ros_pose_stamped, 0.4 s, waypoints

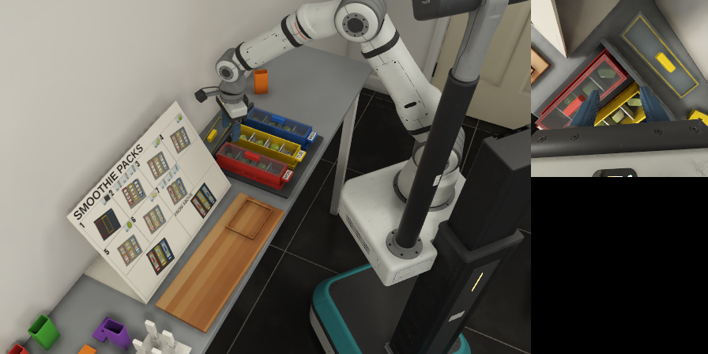R 427 423 961, -1 8 -100, 100 6 0, 57. Base. Camera -616 748 2003, 61 -25 -75, -38 -92 0
pose: {position: {x: 0.4273, y: 0.4227, z: 0.9606}, orientation: {x: -0.684, y: -0.728, z: -0.026, w: 0.028}}
gripper: {position: 0.0568}
base: {forward: 0.0000, left: 0.0000, turn_left: 0.000}

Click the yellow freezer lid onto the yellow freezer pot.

pose: {position: {x: 0.4916, y: 0.4471, z: 0.9410}, orientation: {x: -0.871, y: -0.485, z: -0.064, w: 0.037}}
